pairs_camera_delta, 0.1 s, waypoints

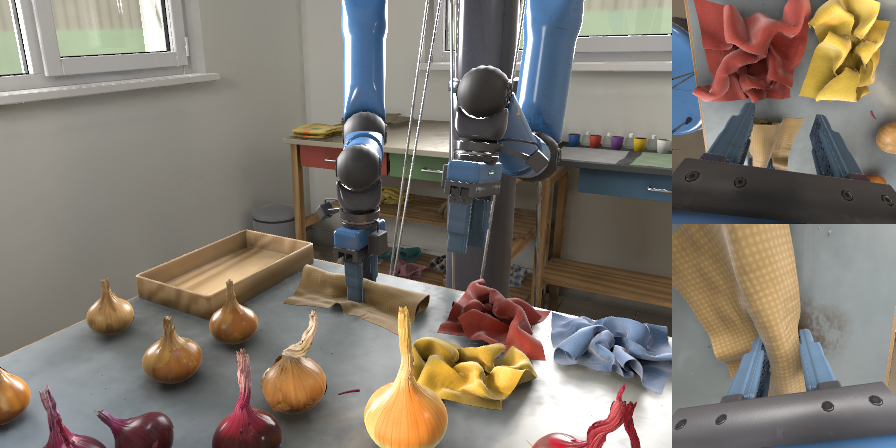R 46 117 1042, 4 95 31, 58 -28 77, 34. L 200 27 891, -7 98 17, -60 10 -80, 60. Base. Camera 452, -3 -95 -31

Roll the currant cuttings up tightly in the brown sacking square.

R: position x=+0 y=+0 z=+1 rotation rx=-0.4 ry=-0.9 rz=-0.2 grip=-3 | L: position x=+0 y=+1 z=+1 rotation rx=+0.2 ry=+0.2 rz=-0.4 | base forward=+0 left=+0 turn_left=+0.0
